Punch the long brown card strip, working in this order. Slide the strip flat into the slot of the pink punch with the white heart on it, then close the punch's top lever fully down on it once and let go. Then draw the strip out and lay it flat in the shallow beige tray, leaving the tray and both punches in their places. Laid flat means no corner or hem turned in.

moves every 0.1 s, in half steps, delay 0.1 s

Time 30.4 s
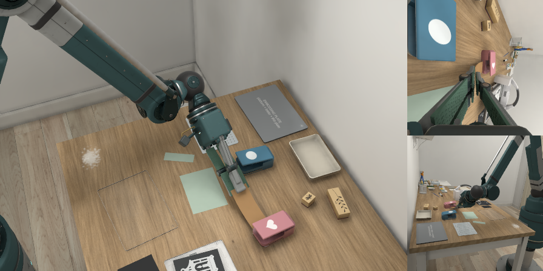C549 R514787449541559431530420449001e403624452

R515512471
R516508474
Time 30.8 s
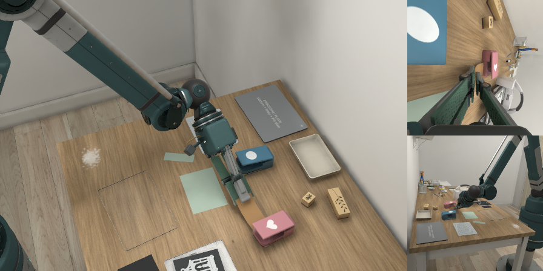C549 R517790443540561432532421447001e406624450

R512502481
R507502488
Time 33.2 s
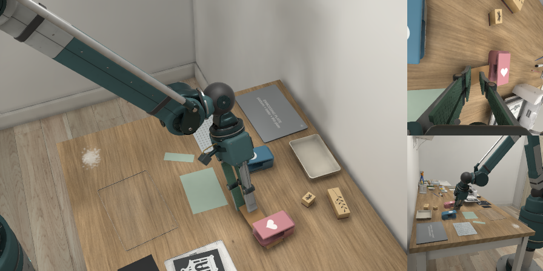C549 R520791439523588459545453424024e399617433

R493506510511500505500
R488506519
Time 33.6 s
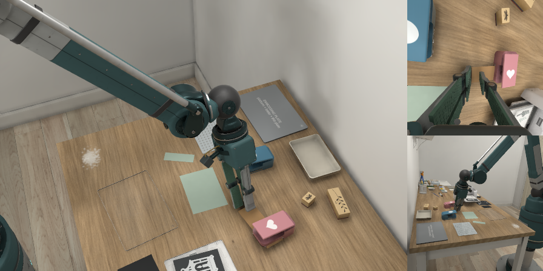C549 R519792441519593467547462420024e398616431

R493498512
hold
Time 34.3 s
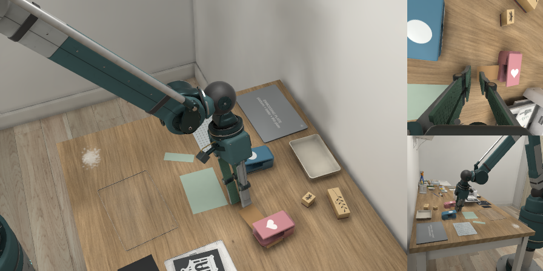C549 R517792444519593467547462421024e397616432

R508468486493502495500
R515464480485504489500
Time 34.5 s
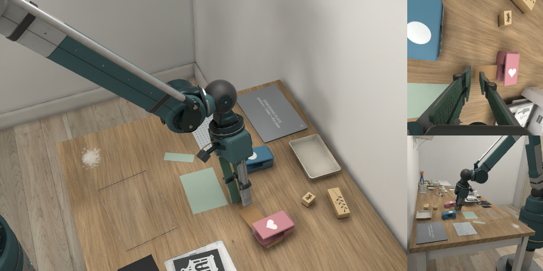C549 R517789443519593467548462421024e396615431

R517468475477504483500
R521474472472506479500
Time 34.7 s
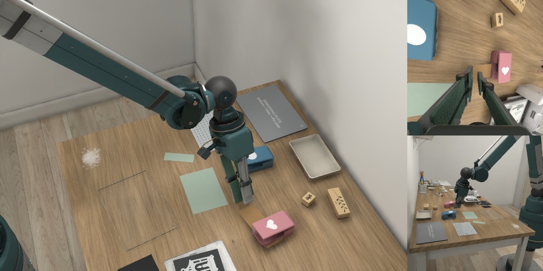C549 R519785441521590463545457422003e394614431

R521476472471506477500
R523476473471506477500
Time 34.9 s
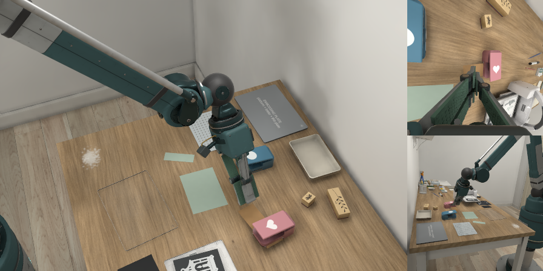C549 R521783438527585454540447425000e394614432

R523476471472504479500
R525480467474504480500
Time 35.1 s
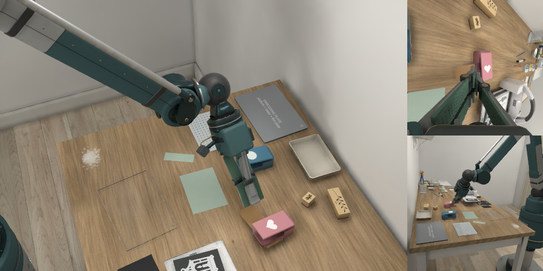C549 R523780435533577446533437430000e395615434

R532486457480504485500
R537496450489502491500
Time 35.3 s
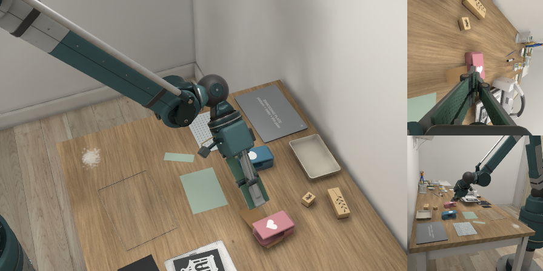C549 R526777431537570439528428436000e398617436

R536506452493502495500
R526516465
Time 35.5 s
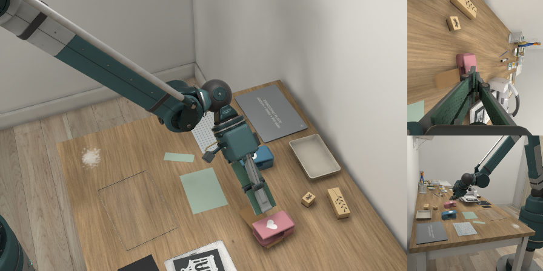C549 R530777426539566435525425439000e401618435

R515524480
R504526495
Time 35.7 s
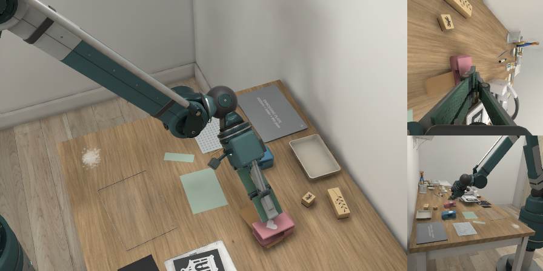C549 R533779422539565434524424439000e404620435

R501524503
R500520500
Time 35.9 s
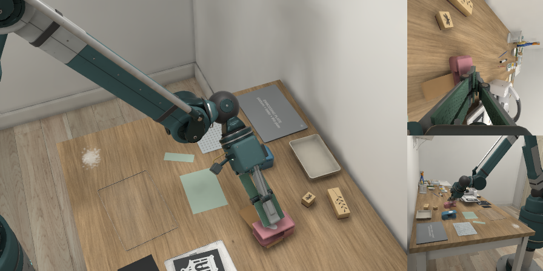C549 R534782421539564434524424440000e406621435

R500520500
R502524501
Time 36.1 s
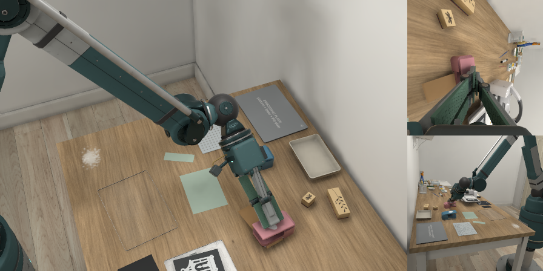C549 R534783421539564434523423440000e408622436

R502526501
R502528501
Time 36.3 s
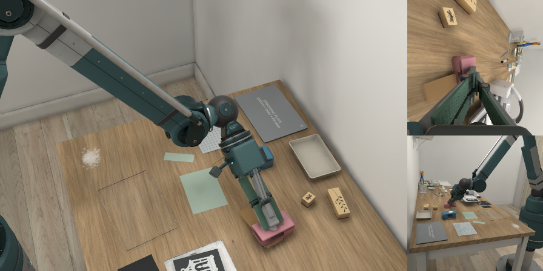C549 R534785421539563433524423441000e409623437

R502528501
R502526501
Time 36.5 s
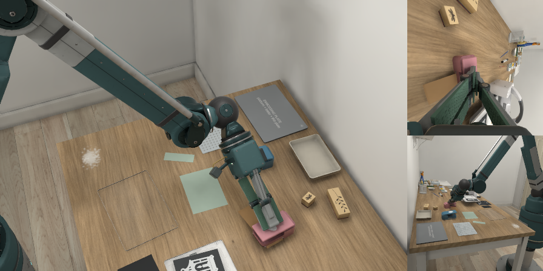C549 R534786421539563433524423441000e411624437

hold
hold
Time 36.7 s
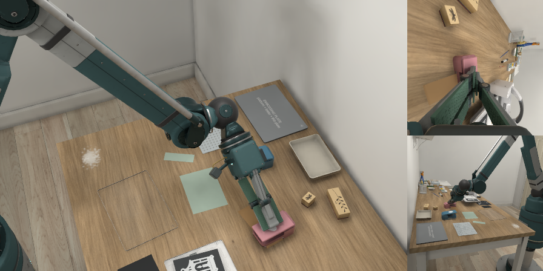C549 R534786421539562432524422442000e411624438

hold
R503512499
R503498499
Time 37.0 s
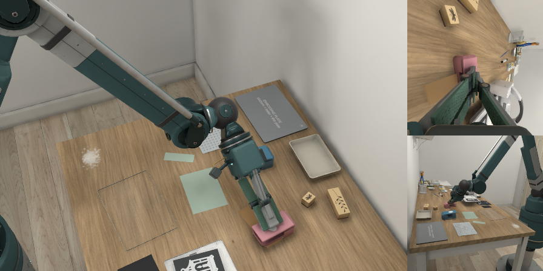C549 R534786421539562432524422442000e411624438

R502476501
R502458501508502497500
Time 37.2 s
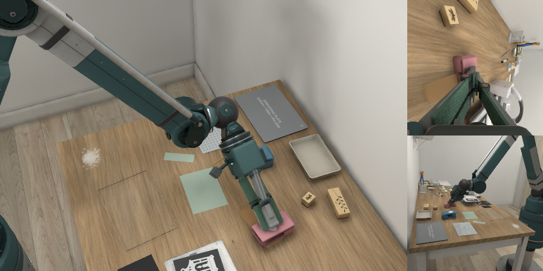C549 R534785421539563433524423441000e410624437

R497464503518510493500
R493476506526520490500
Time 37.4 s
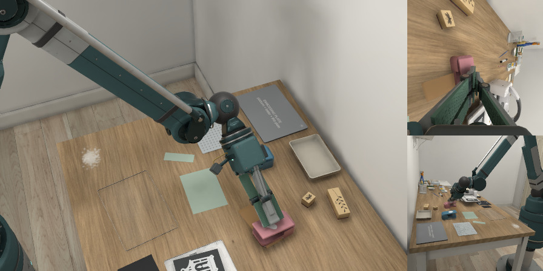C549 R534780421538565434523424439000e406621435

R492490509534526486500
R491498511539532486500
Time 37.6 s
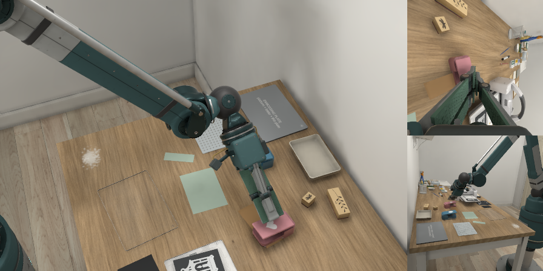C549 R533778422536570438516430431000e402618433

R488500512538534488500
R488500512537536490500
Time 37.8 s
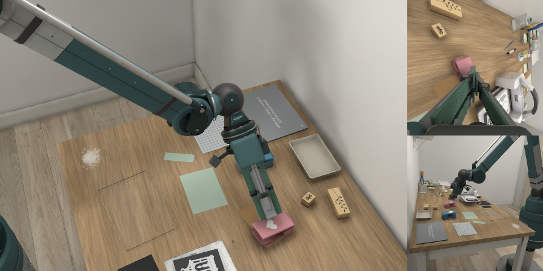C549 R532777423532576444503440420000e399616430

R489500510539538491500
R491500511537538494500
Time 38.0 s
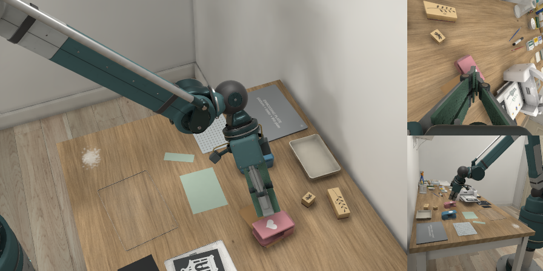C549 R531777425528582451489452413000e396615428

R488498512537540496500
R488500512534542497500
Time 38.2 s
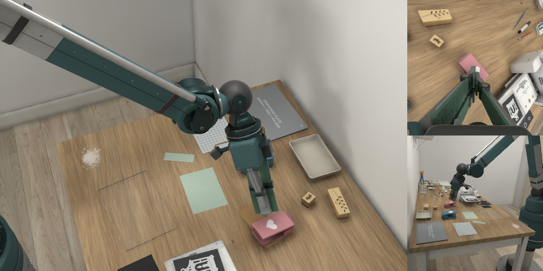C549 R530777426524588459475465410000e394614426

R488500512533542499500
R491502511532542501500
